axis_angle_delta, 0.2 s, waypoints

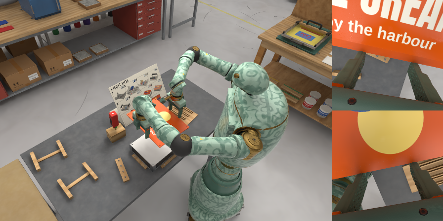R 398 -26 306, -2 -2 -100, 77 -63 -1, 66. L 547 152 308, 1 3 -100, -77 63 1, 66. Base. Camera 349 899 1305, 7 -68 -73, -98 -17 5

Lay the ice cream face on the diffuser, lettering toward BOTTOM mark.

right position: 0.3 0.4 0.2; rotation: 0.64 -0.70 0.33 1.5
left position: -0.3 -0.6 0.1; rotation: -0.61 0.56 0.56 1.6; gripper: 6.6
base: 0.0 0.0 0.1
